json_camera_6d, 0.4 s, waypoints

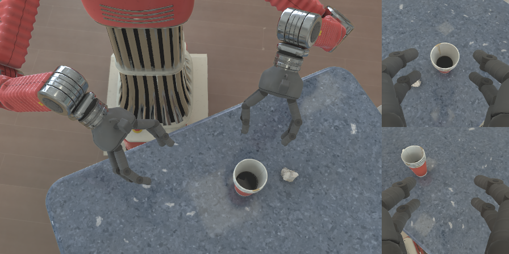R -81 71 850, 68 59 43, -48 80 -35, 79, tips 18 -48 147, 18 48 147, -18 47 147, -18 -48 147. L 170 10 894, -23 92 32, -95 -28 11, 75, tips 18 46 147, 18 -45 147, -18 -45 147, -18 45 147. Camera 1798, 1 -40 -92
{"right": {"position": [-0.081, 0.071, 0.850], "rotation": [0.557, -0.029, -0.830, -0.480, 0.805, -0.350], "gripper": 0.079, "thumb": [0.018, -0.048, 0.147], "index": [0.018, 0.048, 0.147], "middle": [-0.018, 0.047, 0.147], "ring": [-0.018, -0.048, 0.147]}, "left": {"position": [0.170, 0.010, 0.894], "rotation": [-0.192, 0.280, -0.940, -0.954, -0.280, 0.112], "gripper": 0.075, "thumb": [0.018, 0.046, 0.147], "index": [0.018, -0.045, 0.147], "middle": [-0.018, -0.045, 0.147], "ring": [-0.018, 0.045, 0.147]}}

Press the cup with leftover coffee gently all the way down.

{"right": {"position": [-0.082, 0.072, 0.850], "rotation": [0.557, -0.028, -0.830, -0.480, 0.804, -0.350], "gripper": 0.081, "thumb": [0.018, -0.048, 0.147], "index": [0.018, 0.048, 0.147], "middle": [-0.018, 0.047, 0.147], "ring": [-0.018, -0.048, 0.147]}, "left": {"position": [0.174, -0.008, 0.890], "rotation": [-0.193, 0.288, -0.938, -0.953, -0.281, 0.110], "gripper": 0.080, "thumb": [0.018, 0.048, 0.147], "index": [0.018, -0.048, 0.146], "middle": [-0.018, -0.048, 0.147], "ring": [-0.018, 0.048, 0.146]}}
